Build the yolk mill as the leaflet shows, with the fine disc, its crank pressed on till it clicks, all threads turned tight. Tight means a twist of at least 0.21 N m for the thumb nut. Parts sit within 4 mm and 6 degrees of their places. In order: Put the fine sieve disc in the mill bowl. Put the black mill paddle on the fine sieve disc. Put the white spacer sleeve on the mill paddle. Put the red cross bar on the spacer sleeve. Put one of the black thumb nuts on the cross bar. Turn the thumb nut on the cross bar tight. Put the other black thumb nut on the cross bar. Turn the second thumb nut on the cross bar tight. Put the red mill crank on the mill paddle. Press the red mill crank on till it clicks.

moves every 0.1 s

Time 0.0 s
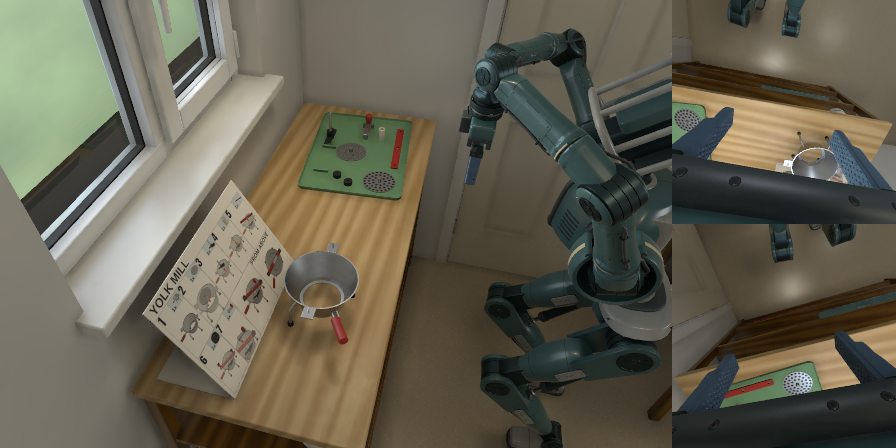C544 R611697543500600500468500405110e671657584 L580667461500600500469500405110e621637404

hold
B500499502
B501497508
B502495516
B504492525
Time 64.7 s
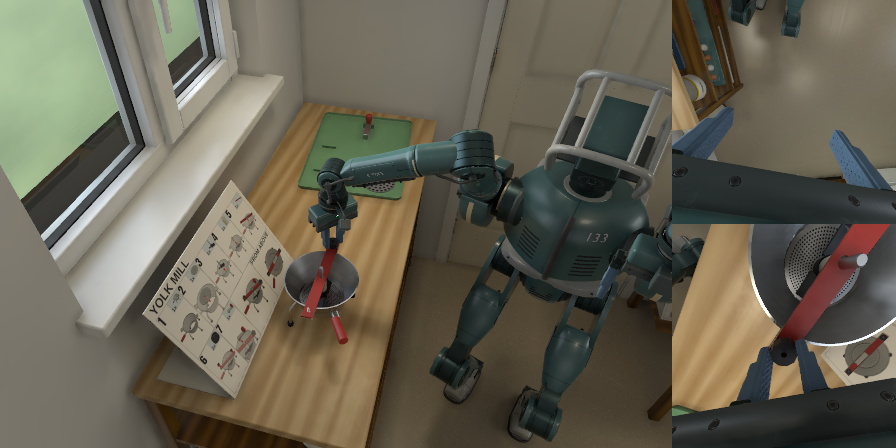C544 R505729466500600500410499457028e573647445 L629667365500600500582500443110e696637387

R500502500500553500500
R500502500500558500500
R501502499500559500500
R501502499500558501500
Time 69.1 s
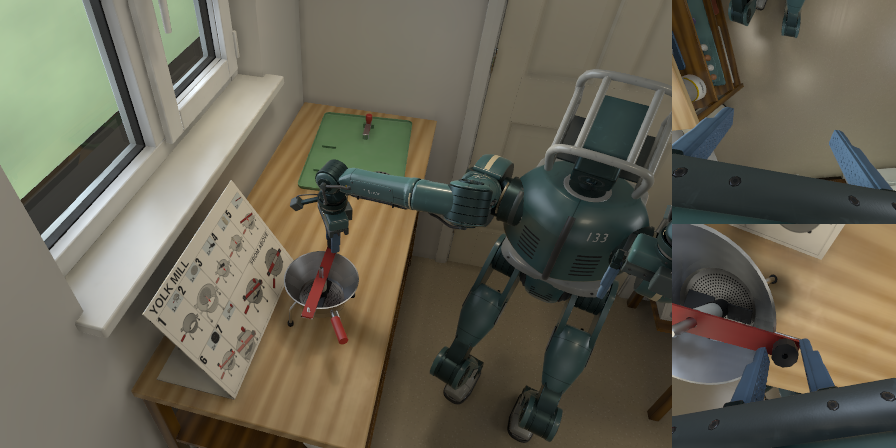C544 R505729465500600500464500593036e571664430 L629667365500600500582500443110e696637387

R500499500500442500500
R500499500500442500500e503480514
R500499500500442499500
R500500501500442499500
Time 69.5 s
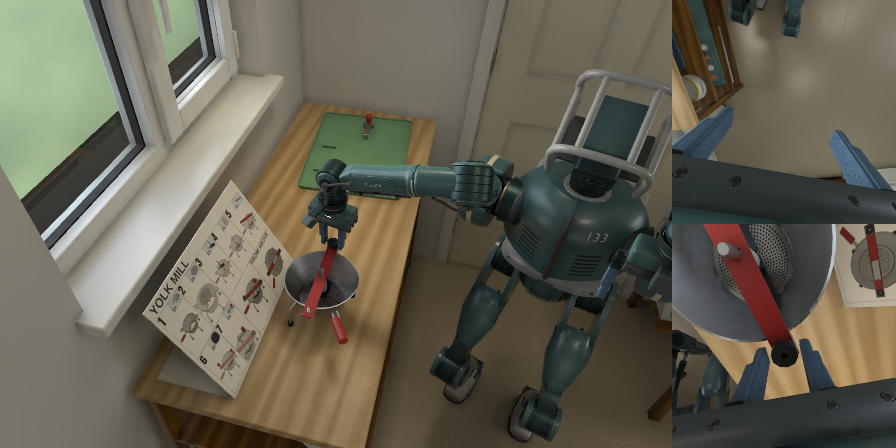C544 R505729466500600500407500536036e572657435 L629667365500600500582500443110e696637387

R500500501500442500500
R500500500500442500500
R500499500501444500500
R499499500501451500500
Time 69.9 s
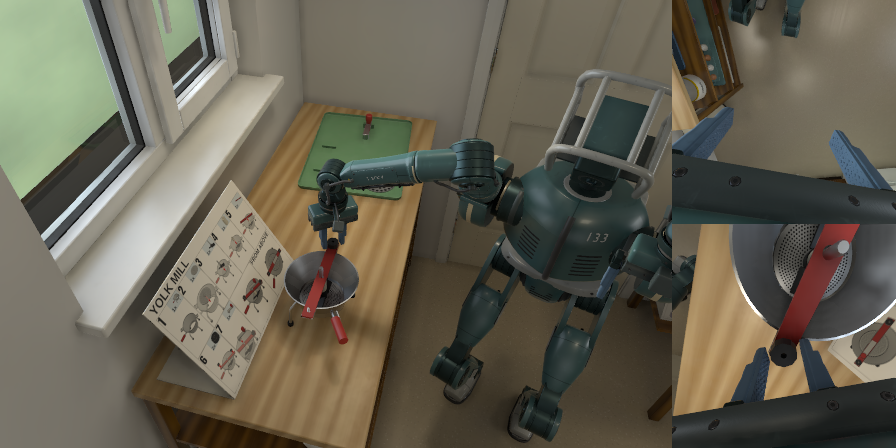C544 R505729466500600500410500457036e573650442 L629667365500600500582500443110e696637387

R500500500500462499500
R500500500500478499500
hold
hold
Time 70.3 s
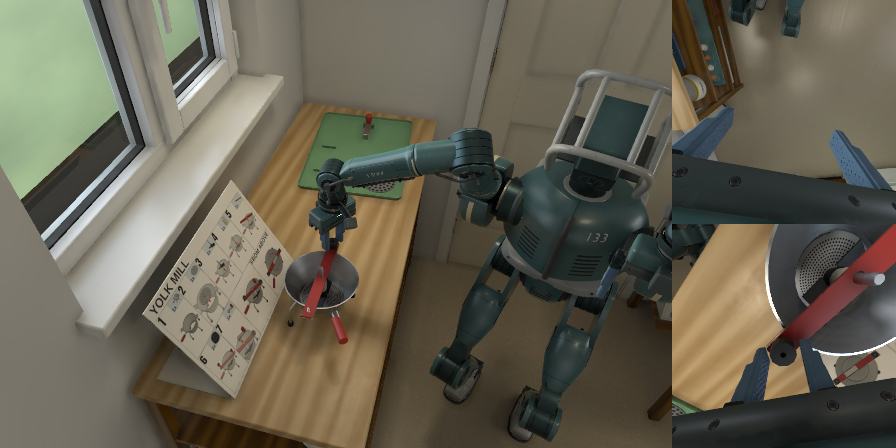C544 R505729466500600500425500434036e572646446 L629667365500600500582500443110e696637387

hold
R500500500500500500464
hold
hold
hold
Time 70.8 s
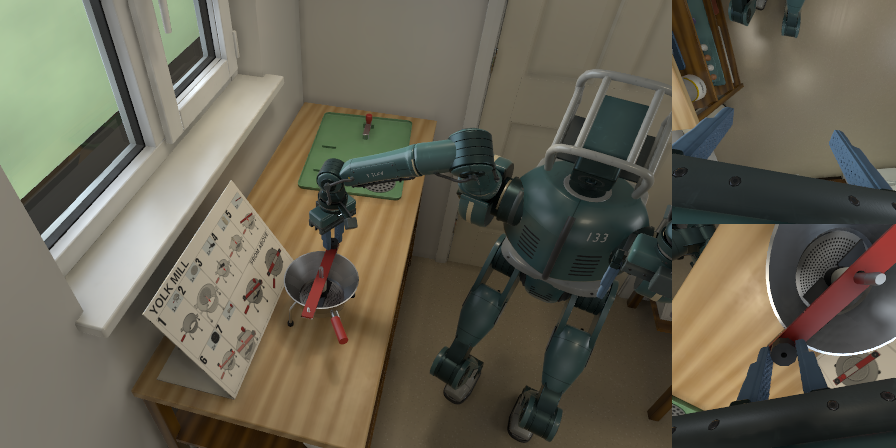C544 R505729466500600500425500434028e572646446 L629667365500600500582500443110e696637387

R500500499500507500500
R500500499500520500500
R500500500500534501500
R500501500499545501500
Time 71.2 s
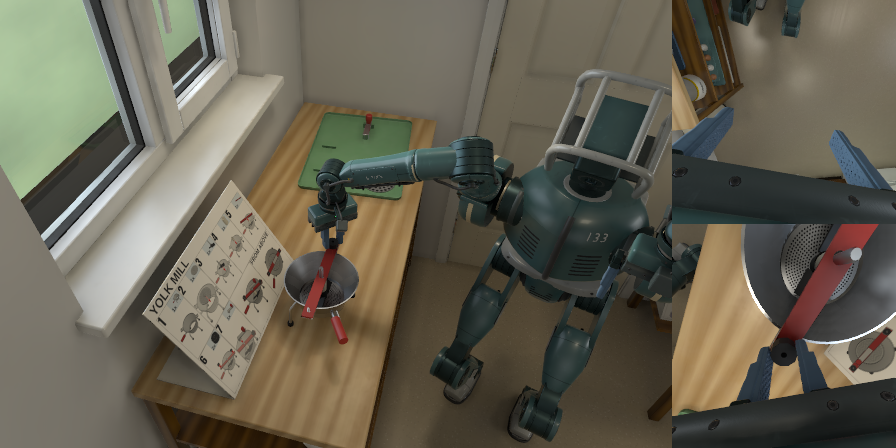C544 R505729466500600500407500463028e572649443 L629667365500600500582500443110e696637387

R500501499499551501500
R500501499500554501500e500515485
R500501499500554501500
R500501499500554501500
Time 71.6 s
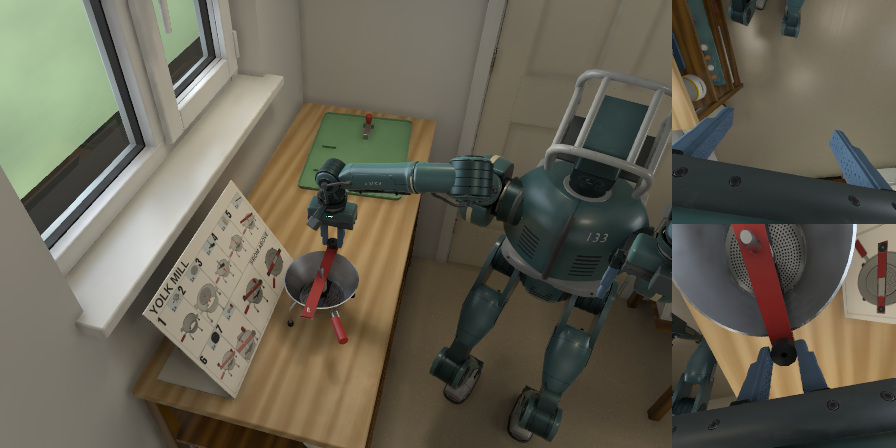C544 R505729466501600500408501538028e572655437 L629667365500600500582500443110e696637387

R500501499500554502500
R500501499500554502500
R500501499500554501500
R500501499500554501500
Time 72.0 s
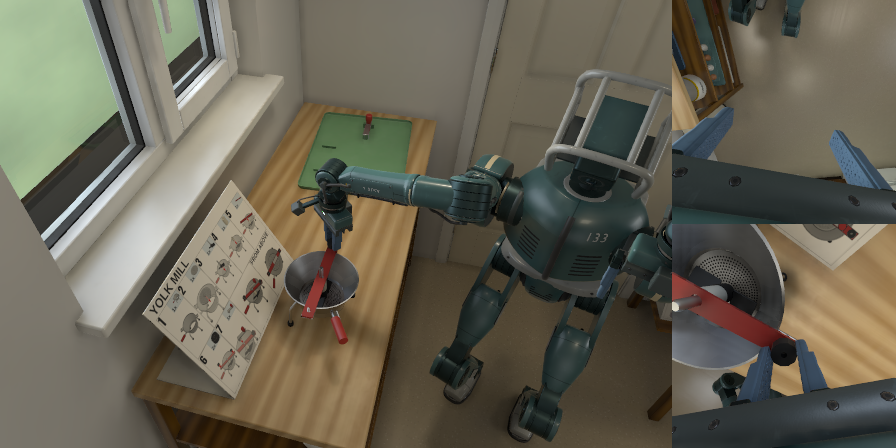C544 R505729466501600499461501592028e571663431 L629667365500600500582500443110e696637387

R500501499501554501500
R500501499501554501500
R500501500501554501500e499514492
R500502500501554501500
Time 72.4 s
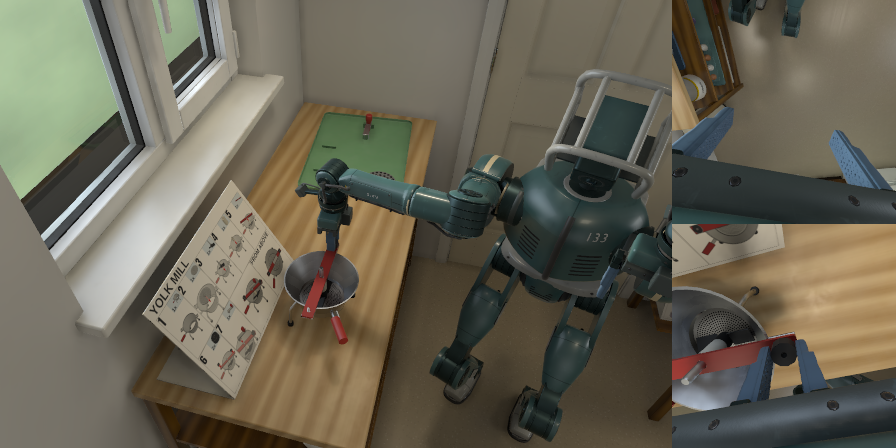C544 R505729466500600499536501593028e570669427 L629667365500600500582500443110e696637387

R500502500500555501500
R500502499500555500500
R500502499500554500500
R500502500500554501500
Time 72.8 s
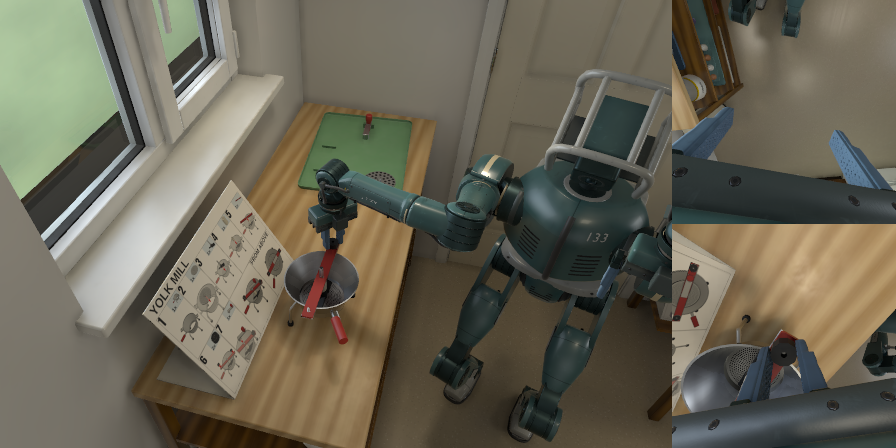C544 R505729466500600500587500549028e569676425 L629667365500600500582500443110e696637387

R500502500500554500500e498512496
R500502500500554500500
R500502500500554501500
R500502500500555501500
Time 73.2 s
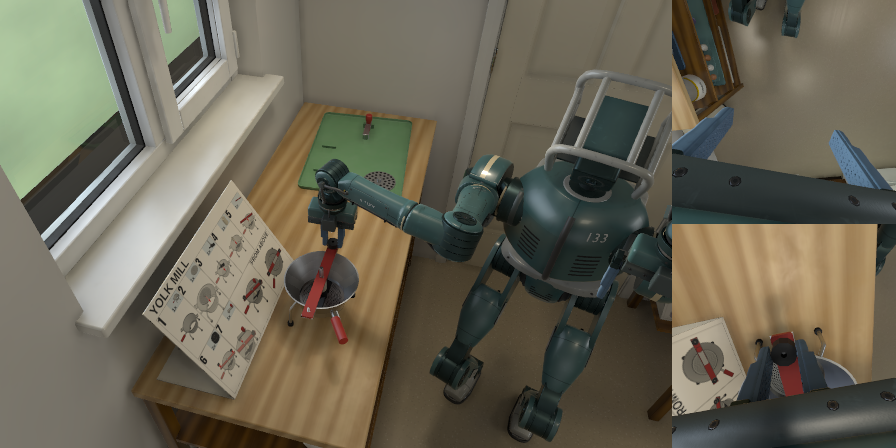C544 R505729466500600500594500465028e567681423 L629667365500600500582500443110e696637387

R500502500500555501500e498511497
R500502500500554501500
R500502500500549501500
R500502500500541501500
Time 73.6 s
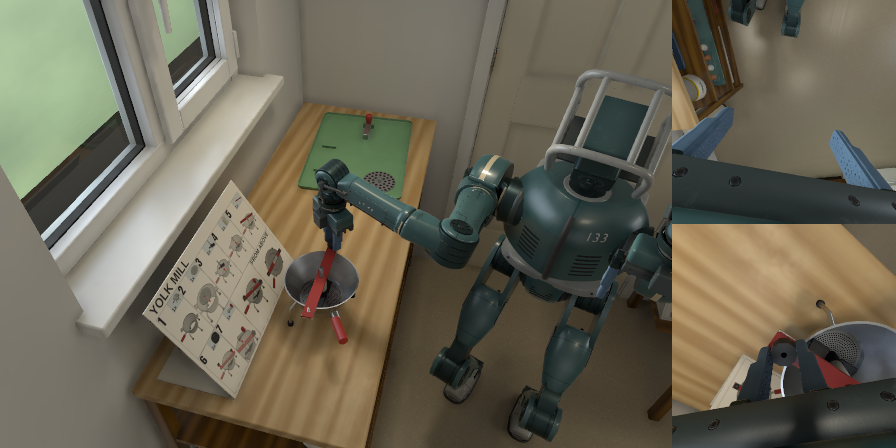C544 R505729466500600500547499411028e566685422 L629667365500600500582500443110e696637387

R500502500500529501510
R500502500500514501508
R500501500
R500500500501500500500
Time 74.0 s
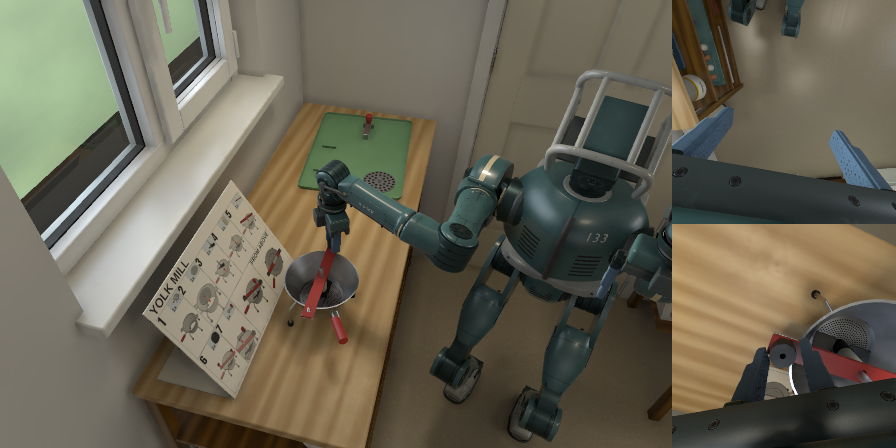C544 R505730465500600499529500404036e566687422 L629667365500600500582500443110e696637387

R500500500501493500500
R500500501500480500500
R500500501500466500500e502490502
R500500500500455499500
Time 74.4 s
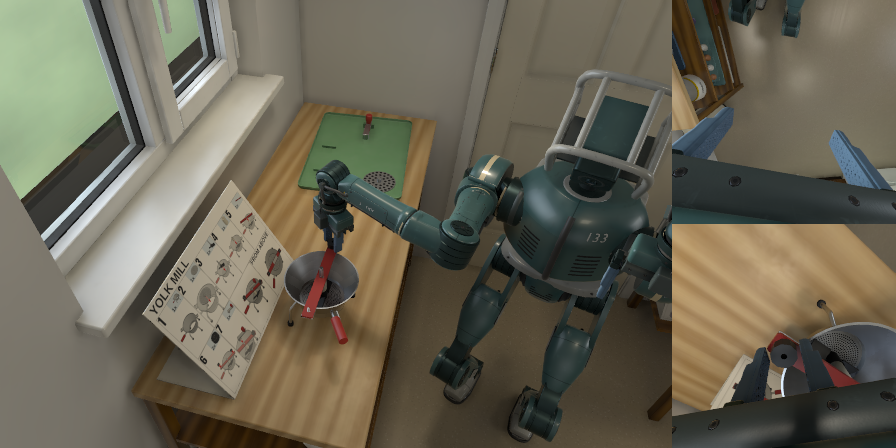C544 R505730466500600500560500420036e566686422 L629667365500600500582500443110e696637387

R500499499500449499500
R500500500500446499500
R500500500500446500500
R500500500500446500500e504486503
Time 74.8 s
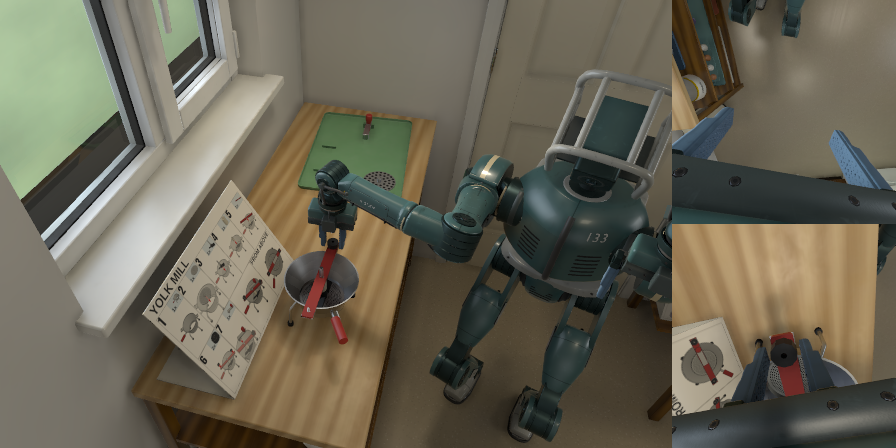C544 R505730465500600500599500483036e567681423 L629667365500600500582500443110e696637387

R500499500500446500500
R500499500500446500500
R500500500501446499500
R500500500501446499500e504485506
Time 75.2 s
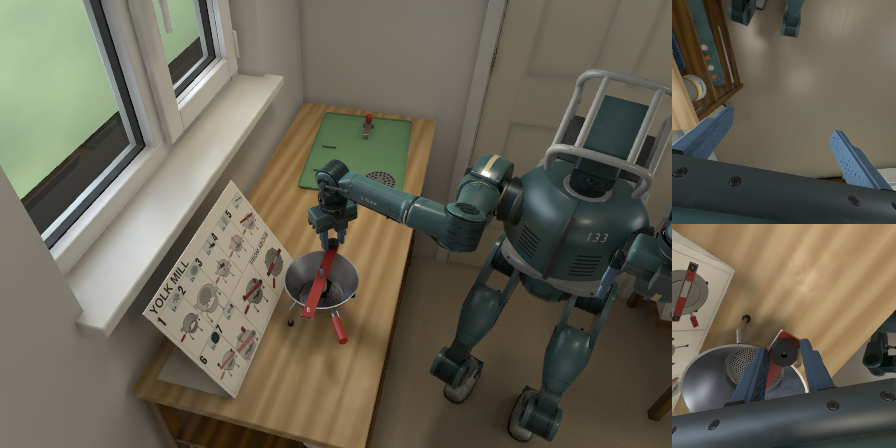C544 R505729465500600500582500557036e569676424 L629667365500600500582500443110e696637387

R500500500500446500500
R500499500500446500500
R500500500500446500500
R500500500500445499500
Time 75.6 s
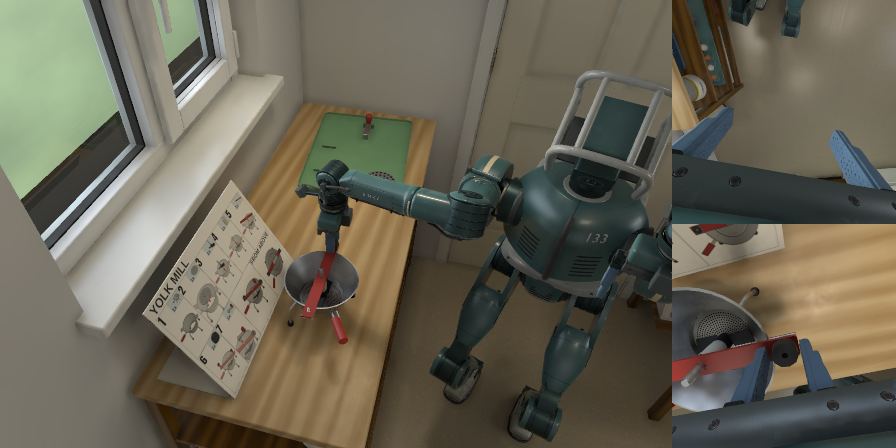C544 R505730465500600500518500598036e570670427 L629667365500600500582500443110e696637387

R500500500500446499500
R500500500500446500500e503482510
R500500500500446500500
R500500501500446500500
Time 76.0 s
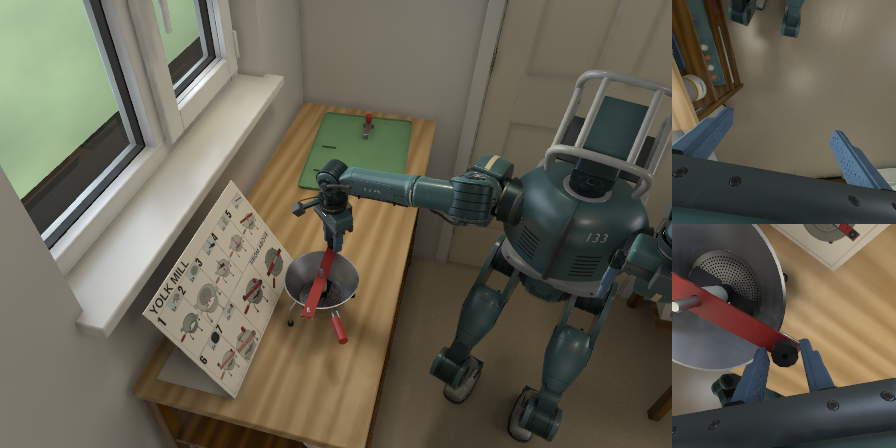C544 R505729466500600500444500583036e571663431 L629667365500600500582500443110e696637387

R499500501501446500500
R500499500501446499500
R500499499500446499500
R500500500500446499500e501480517
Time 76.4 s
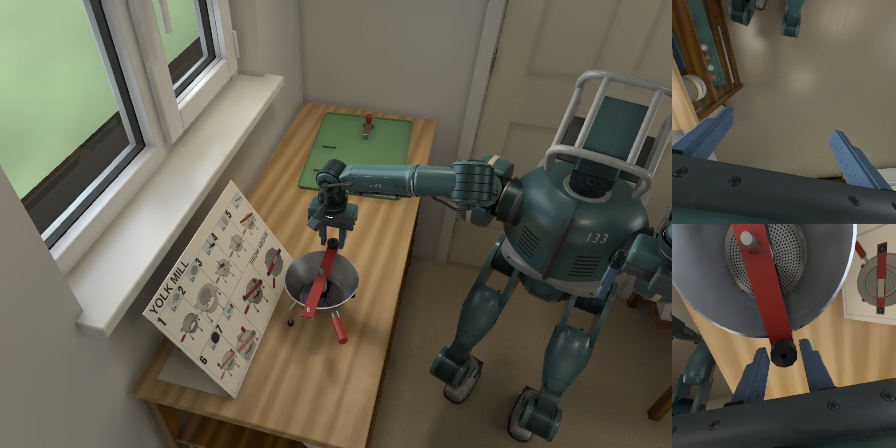C544 R505729465500600500402500520036e572657436 L629667365500600500582500443110e696637387

R500500500500446500500
R500500500500446500500
R500500500500451499500
R500500500500459499500
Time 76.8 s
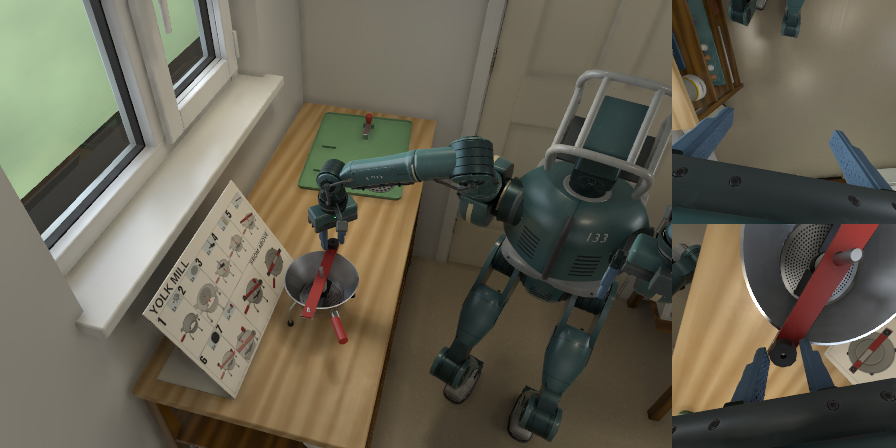C544 R505730466500600500414500449036e572649443 L629667365500600500582500443110e696637387

R500499500500472500500
R500500500500487500500
R500500500
hold
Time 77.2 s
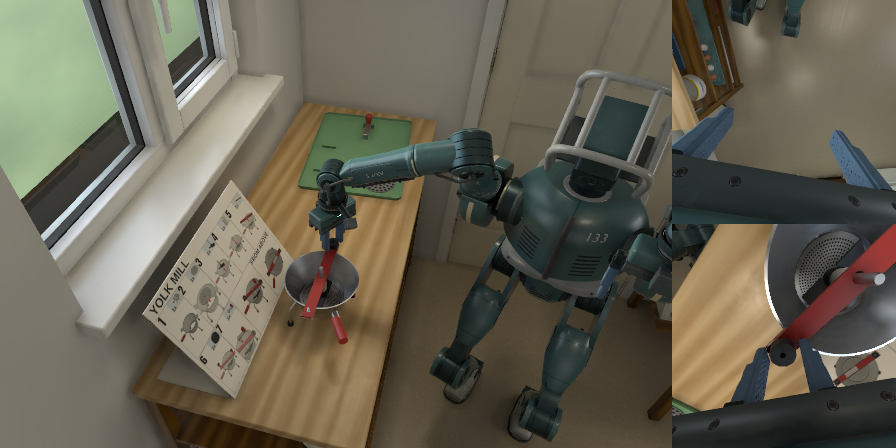C544 R505729466500600500424500435036e572647446 L629667365500600500582500443110e696637387

R500500500500500500500
hold
hold
R500500500500500500464
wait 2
